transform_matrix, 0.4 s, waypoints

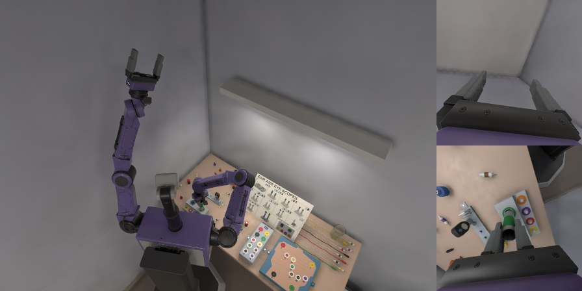R 385 -30 118, 0 0 -100, -72 69 0, 26. L 341 89 1160, 36 -32 87, 69 -54 -48, 94. Base. Camera -432 -293 1577, 67 12 -73, 16 -99 -1
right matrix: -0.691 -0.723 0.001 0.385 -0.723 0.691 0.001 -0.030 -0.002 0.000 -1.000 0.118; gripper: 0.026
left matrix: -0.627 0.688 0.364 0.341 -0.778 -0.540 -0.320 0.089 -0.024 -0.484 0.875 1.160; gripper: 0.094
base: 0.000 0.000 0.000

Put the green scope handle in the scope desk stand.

right matrix: -0.691 -0.723 0.001 0.384 -0.723 0.691 0.001 -0.030 -0.002 0.000 -1.000 0.110; gripper: 0.000
left matrix: -0.627 0.688 0.364 0.340 -0.778 -0.540 -0.320 0.089 -0.024 -0.485 0.874 1.160
